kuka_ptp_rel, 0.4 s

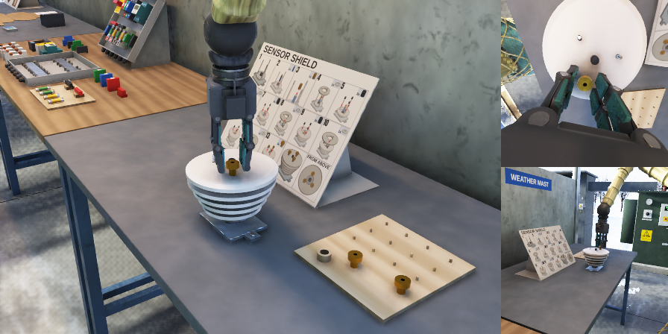R joints 138 42 9 122 -75 -38 8, 589 -361 164, 0 0 -100, 65 -76 0, 33. Torso joints 776. Camera -137 -812 555, 78 44 -43, 49 -87 0

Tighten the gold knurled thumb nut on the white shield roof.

PTP_REL {A1 -1.43, A2 4.27, A3 3.86, A4 -0.17, A5 -3.22, A6 -4.83, A7 -43.69}
